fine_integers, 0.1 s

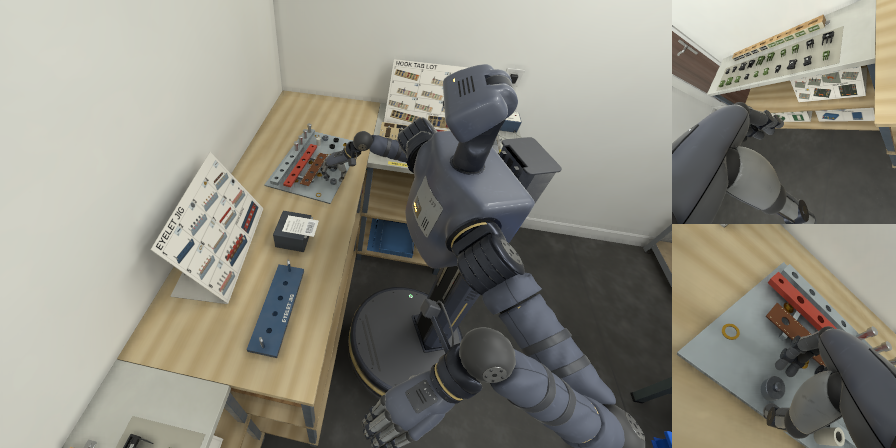R 275 -492 43, 0 0 -100, 92 -40 0, 40, tips 15 19 124, 24 74 125, 6 74 125, -10 40 66, -22 39 60. L 327 442 316, 0 0 -100, -97 -26 0, 96, tips 15 12 123, 21 -106 124, 4 -106 125, -13 -107 122, -28 -104 102. Base. Camera 475 560 990, -13 -64 -76, -98 17 2
27466,-49210,4270,26267,17182,-55,3996,1504,1941,12400,2355,7425,12523,595,7448,12487,-1008,4018,6629,-2156,3940,5961,32734,44194,31593,24898,-19150,-27,9600,1505,1198,12309,2111,-10565,12424,398,-10619,12530,-1255,-10691,12154,-2815,-10437,10222,0,0,0

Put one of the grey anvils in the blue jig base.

27484,-49252,3251,26262,17159,-47,4030,1516,1910,12404,2342,7447,12531,593,7462,12489,-1019,4050,6594,-2092,3917,5890,32738,44195,31589,24898,-19150,-27,9600,1503,1197,12309,2112,-10565,12424,398,-10618,12530,-1257,-10691,12154,-2817,-10436,10223,1,-1,-1
